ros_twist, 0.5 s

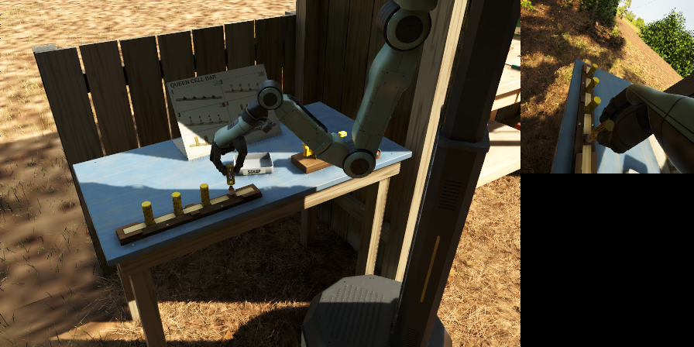R 510 191 969, 1 1 -100, 92 40 1, 17, tips 20 38 149, 31 73 150, 8 75 149, -14 52 68. Base. Camera -4 1171 1641, 33 -78 -53, -93 -38 -2

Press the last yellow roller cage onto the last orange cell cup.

twist: {linear: {x: -0.001, y: 0.000, z: -0.023}, angular: {x: 0.01, y: 0.00, z: 0.00}}
gripper: {position: 0.002}
thumb: {thumb_x: 0.000, thumb_y: 0.000, thumb_z: 0.000}
index: {index_x: 0.000, index_y: 0.000, index_z: 0.000}
middle: {middle_x: 0.000, middle_y: 0.000, middle_z: 0.000}
ring: {ring_x: 0.000, ring_y: 0.000, ring_z: 0.000}
cmd_vel: {linear: {x: 0.000, y: 0.000}, angular: {z: 0.000}}
